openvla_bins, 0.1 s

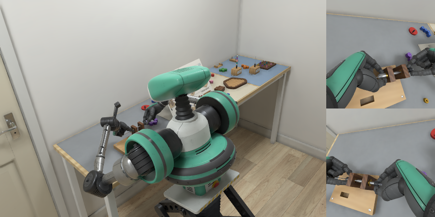R -99 83 1679, -34 90 -26, -60 1 80, 4, tips 16 33 124, 16 59 126, 6 44 64, -10 42 57, -22 41 52. L -181 122 1613, 75 35 56, 61 -2 -79, 3, tips 15 -34 124, 16 -59 125, 7 -45 63, -10 -43 56, -22 -42 51. Base. Camera 1773, -6 -87 -50

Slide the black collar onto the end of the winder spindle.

128 128 127 129 128 127 1 128 128 128 128 128 128 128 128 128 128 128 128 128 128 128 128 128 128 128 128 128 0 128 128 128 128 128 128 128 128 128 128 128 128 128 128 128 128 128 128
